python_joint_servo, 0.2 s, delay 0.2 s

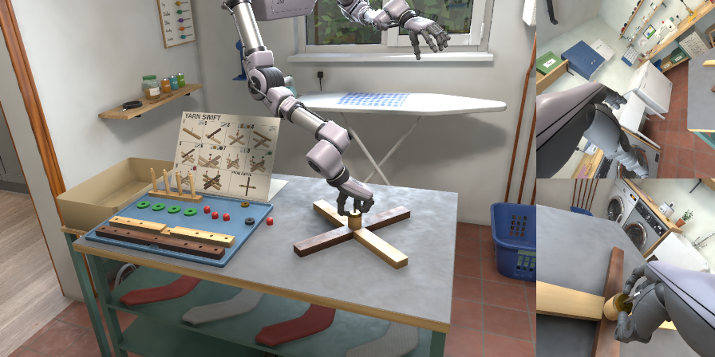R joints 20 6 52 41 -56 -71, 501 -249 63, -2 -2 -100, 63 78 -3, 17, tips 15 23 109, 23 66 110, 5 45 63, -12 43 56, -28 39 51. L joints -32 61 139 13 -36 27, 419 318 436, 42 2 -91, -80 47 -36, 96, tips 15 12 123, 26 -105 124, 5 -106 125, -16 -106 122, -40 -102 103. Torso joints 730. Base. Camera 1113 -1188 691, -65 64 -41, 72 69 -7
right.servo_j([0.341, 0.111, 0.909, 0.721, -0.970, -1.242])
right.gripper.move(0.017)
right.move_thumb(0.015, 0.023, 0.109)
right.move_index(0.023, 0.066, 0.110)
right.move_middle(0.005, 0.045, 0.063)
right.move_ring(-0.012, 0.043, 0.056)
right.move_little(-0.028, 0.039, 0.051)
left.servo_j([-0.556, 1.062, 2.421, 0.220, -0.622, 0.479])
left.gripper.move(0.096)
left.move_thumb(0.015, 0.012, 0.123)
left.move_index(0.026, -0.105, 0.124)
left.move_middle(0.005, -0.106, 0.125)
left.move_ring(-0.016, -0.106, 0.122)
left.move_little(-0.040, -0.102, 0.103)
torso.move(0.730)
base.move(0.000, 0.000, 0.000)

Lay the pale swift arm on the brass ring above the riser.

right.servo_j([0.336, 0.111, 0.924, 0.718, -0.977, -1.235])
right.gripper.move(0.024)
right.move_thumb(0.015, 0.019, 0.109)
right.move_index(0.024, 0.073, 0.110)
right.move_middle(0.005, 0.044, 0.072)
right.move_ring(-0.012, 0.040, 0.065)
right.move_little(-0.027, 0.037, 0.058)
left.servo_j([-0.556, 1.063, 2.421, 0.219, -0.622, 0.480])
